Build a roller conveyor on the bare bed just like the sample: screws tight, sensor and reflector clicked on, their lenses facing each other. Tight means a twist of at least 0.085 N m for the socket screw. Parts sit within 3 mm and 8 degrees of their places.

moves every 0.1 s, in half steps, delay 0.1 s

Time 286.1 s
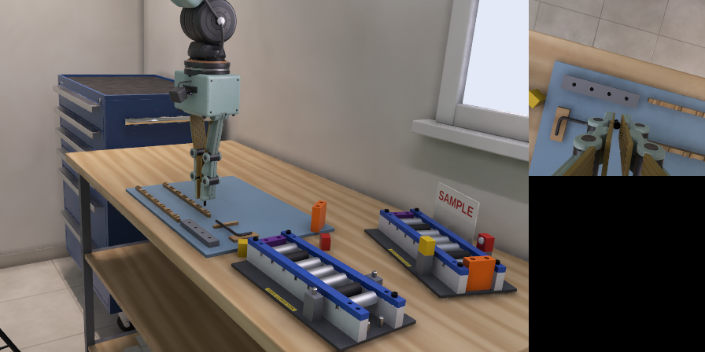C516 R473584509501600501427500569008e408411466

R568496399498434500500
R568494397499432498500
R568496399499432498500
R568496399499432498500
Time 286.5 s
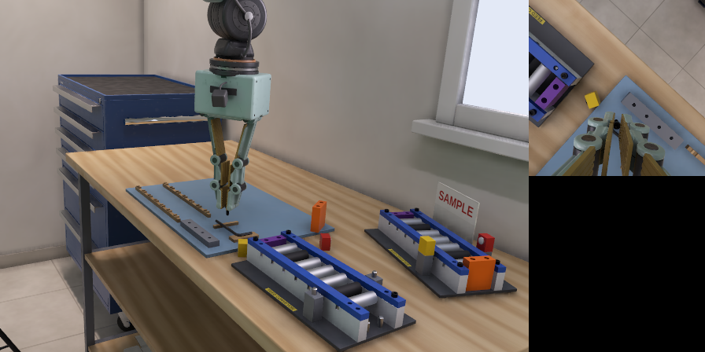C516 R488582488500600501403499526008e416412451

R567496401499432498500
R569494402499432498500
R570494400499432498500
R568496399499432498500
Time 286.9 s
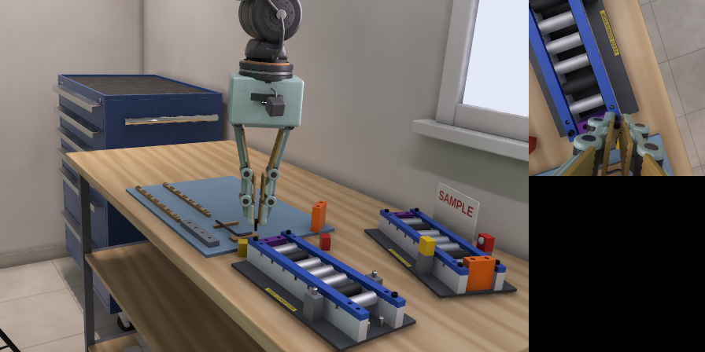C516 R500581470499600501402499482008e422414441

R566496399499432498500
R567496401499432498500
R570496400499432498500
R567496401499432496500
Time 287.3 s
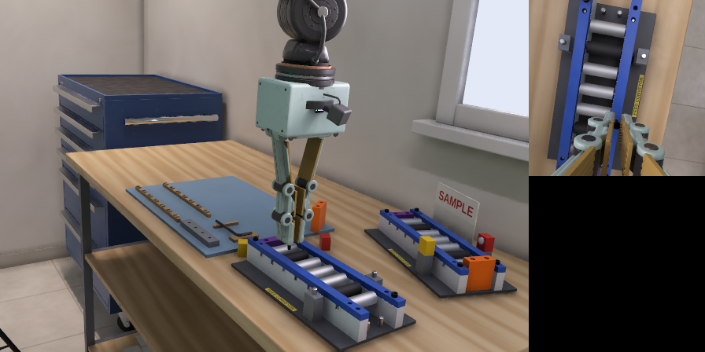C516 R515580449499600501423500437008e428419427

R567496401499432496500
R568496399499432496500
R561504410499440498500
R549516427499450498500
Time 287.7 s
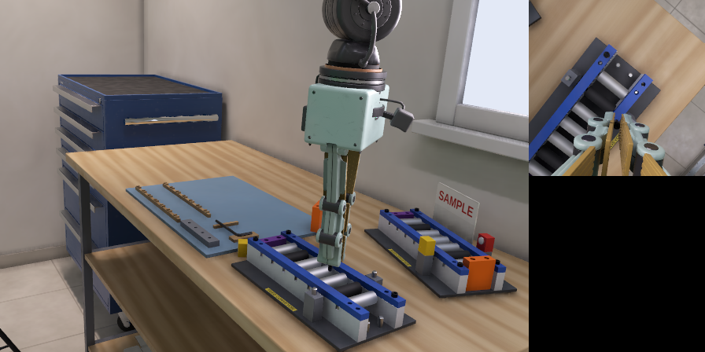C516 R531579425499600501469501405008e436430410

R531524456499468498500
R515528479497484495500
R505522495
R500510500
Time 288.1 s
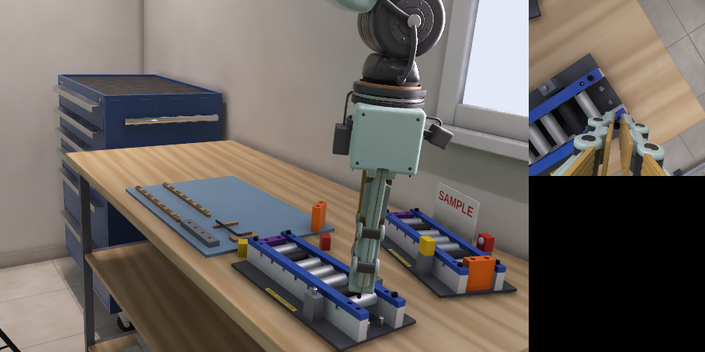C516 R537584416499600501489501401008e438436406

hold
hold
hold
R500504502
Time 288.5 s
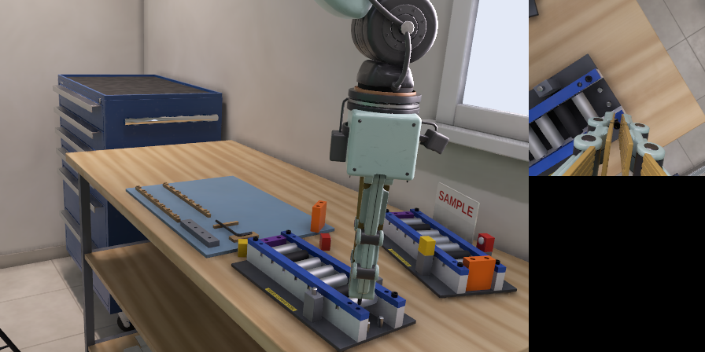C516 R536585416500600500489500401008e438435407

R498506500
R498510500
R500510500
R500510500
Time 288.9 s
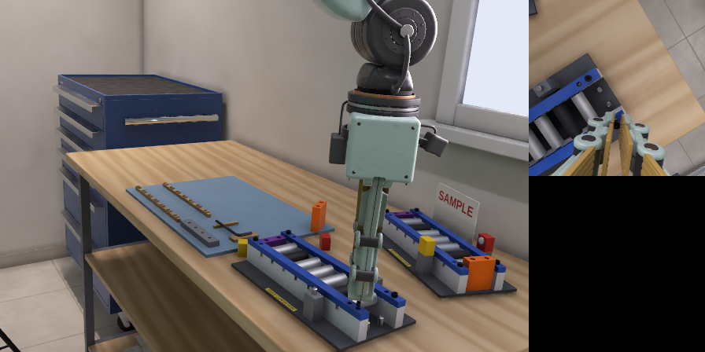C516 R536586416500600500489500401008e438436407

R500510500
R500510500
R502510500
R500506500
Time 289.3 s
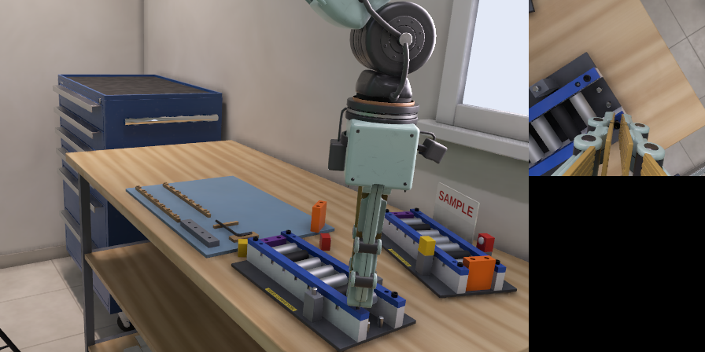C516 R536588416500600500489500401008e439438407

R500502498500500500500
hold
R500502500
hold
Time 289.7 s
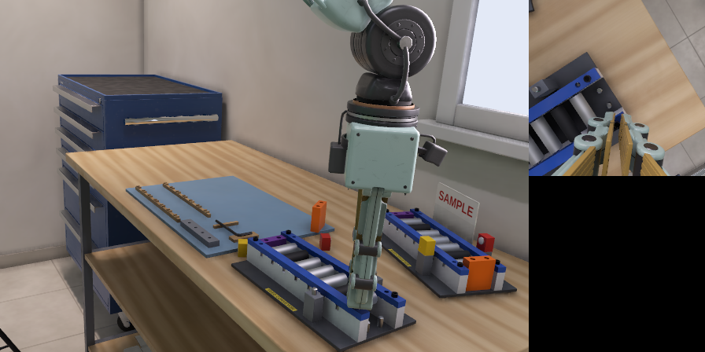C516 R536589416500600500489500401008e439438407

R500502500500524500500
R500502500500558500500
R500502500500578500500
R500502500500582500500
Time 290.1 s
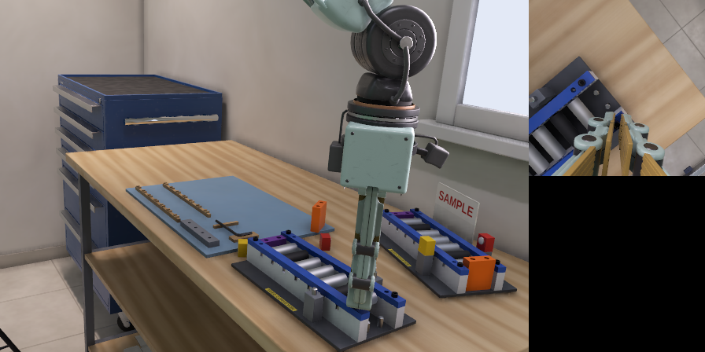C516 R536589416500600500462500407008e439438407

R500502500500584500500
R500502500500584500500
R500502502500582500500
R500502502500582500500
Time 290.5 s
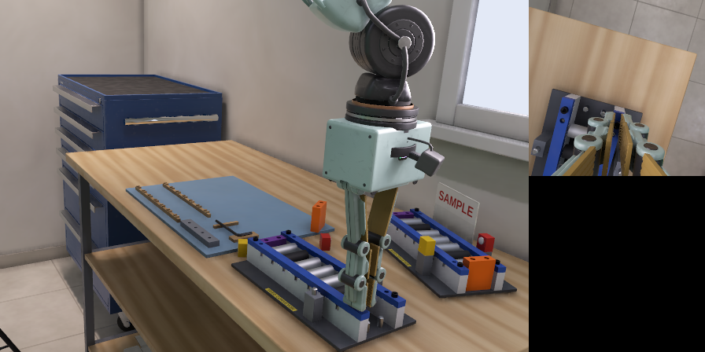C516 R536589416500600500416500446008e439438407

R500502502500582500500
R500502502502584500500
R500502502502584500500
R501502502500582500500
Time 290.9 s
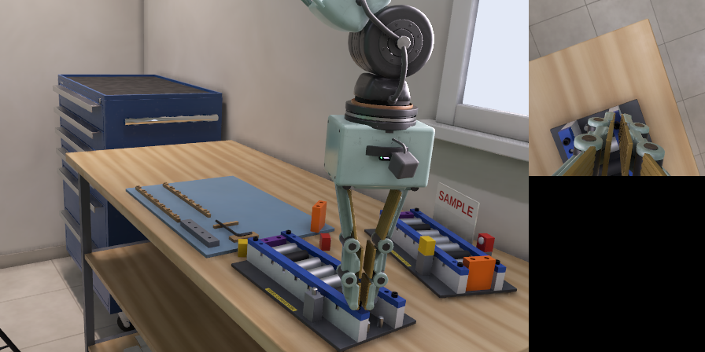C516 R536589416500600500400500497008e439438407

R501502502500582500500
R501502502500582500500
R501502502502582499500
R501502502502582500500
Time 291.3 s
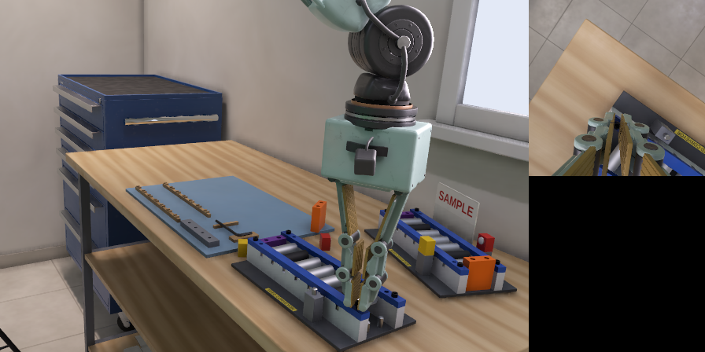C516 R536589416500600499421501561008e439438407

R503502503502584500500
R503502503500584500500
R503502503500582498500
R503502503500582498500
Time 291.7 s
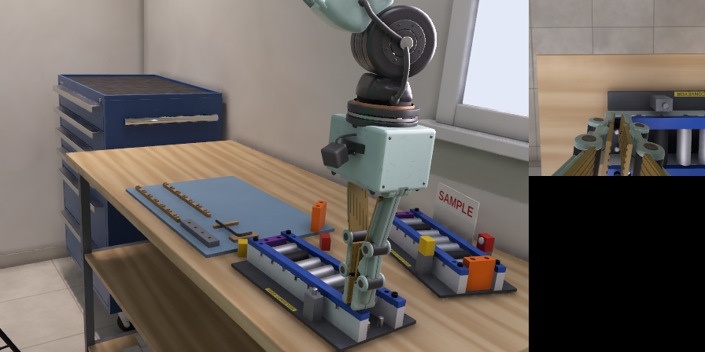C516 R536589416500600499471501596008e439438407

R504502501500582498500
R504502501500582500500
R504502501500584498500
R504502501500584498500
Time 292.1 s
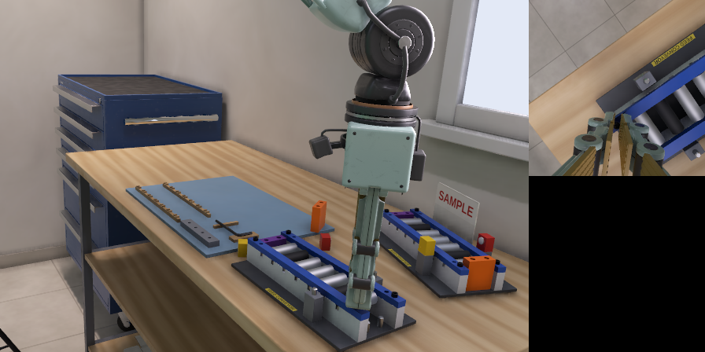C516 R536589417499600499531501595008e439439408

R504502501500582498500
R504502499500582498500
R504502499500582498500
R504502499500582498500
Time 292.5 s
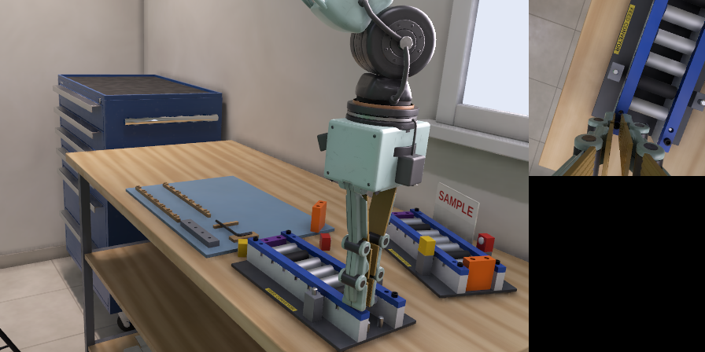C516 R536589417500600499581501559008e439439408

R504502499500582500500
R502502499500584498500
R502502499500584498500
R502502499500582498500
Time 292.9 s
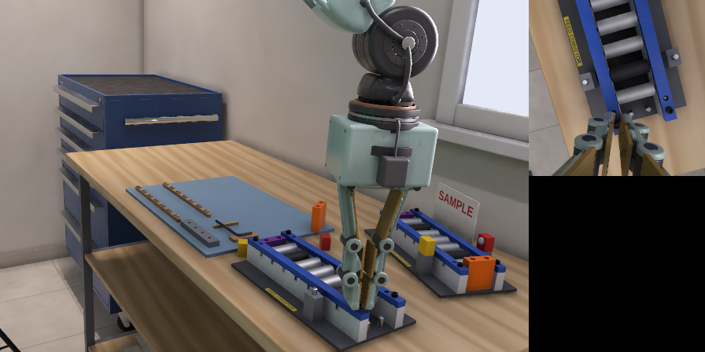C516 R536589417500600500600500502008e439439407

R502502499500582500500
R502502499500582500500
R502502499500584500500
R500502498500584500500
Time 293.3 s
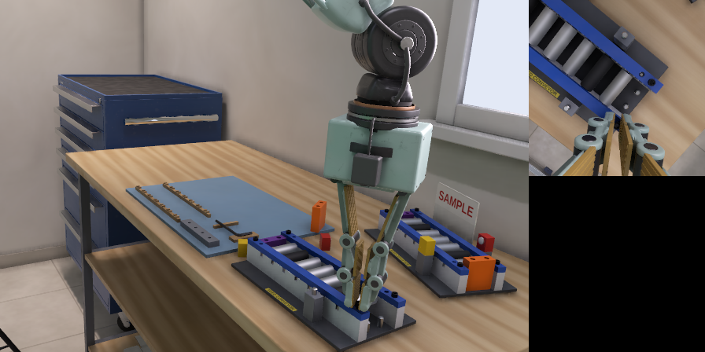C516 R536589417499600500583501444008e439439407

R500502498499582498500
R500502498498580500500
R500502498500558500500
R500502498500534502510
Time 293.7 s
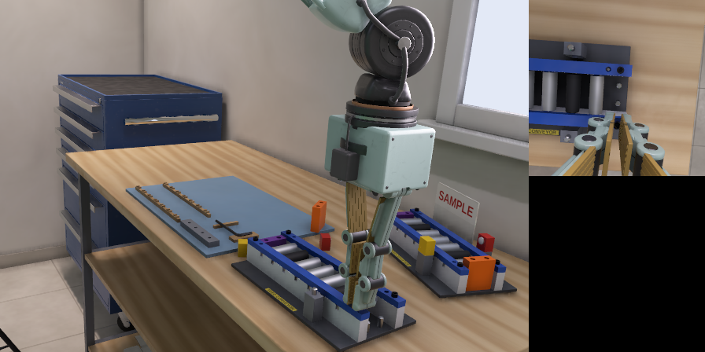C516 R536589417500600500537500407008e439439407

R500502498500514500507
hold
hold
hold
